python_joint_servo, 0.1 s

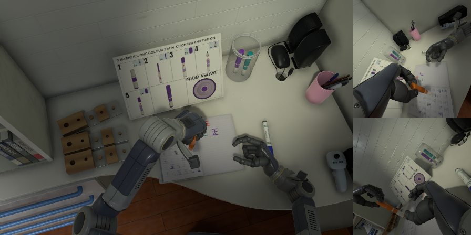R joints 70 -1 -67 70 107 -60 -23, 460 -11 96, -1 100 8, 100 1 0, 34, tips 15 22 124, 24 71 125, 6 71 126, -10 40 66, -21 39 60. L joints 52 44 -65 109 53 -85 -9, 462 139 186, -1 -1 -100, -72 69 0, 12, tips 15 -33 125, 24 -59 126, 7 -60 125, -10 -42 57, -22 -41 52. Torso joints 580. Base. Camera 127 176 1132, 39 1 -92, 6 -100 1
right.servo_j([1.225, -0.016, -1.178, 1.220, 1.859, -1.043, -0.410])
right.gripper.move(0.034)
right.move_thumb(0.015, 0.022, 0.124)
right.move_index(0.024, 0.071, 0.125)
right.move_middle(0.006, 0.071, 0.126)
right.move_ring(-0.010, 0.040, 0.066)
right.move_little(-0.021, 0.039, 0.060)
left.servo_j([0.906, 0.760, -1.127, 1.903, 0.929, -1.477, -0.154])
left.gripper.move(0.012)
left.move_thumb(0.015, -0.033, 0.125)
left.move_index(0.024, -0.059, 0.126)
left.move_middle(0.007, -0.060, 0.125)
left.move_ring(-0.010, -0.042, 0.057)
left.move_little(-0.022, -0.041, 0.052)
torso.move(0.580)
base.move(0.000, 0.000, 0.000)

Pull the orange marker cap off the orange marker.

left.servo_j([0.759, 0.808, -1.144, 1.855, 0.952, -1.435, -0.138])
left.gripper.move(0.000)
left.move_thumb(0.016, -0.042, 0.123)
left.move_index(0.023, -0.054, 0.124)
left.move_middle(0.007, -0.057, 0.124)
left.move_ring(-0.010, -0.041, 0.058)
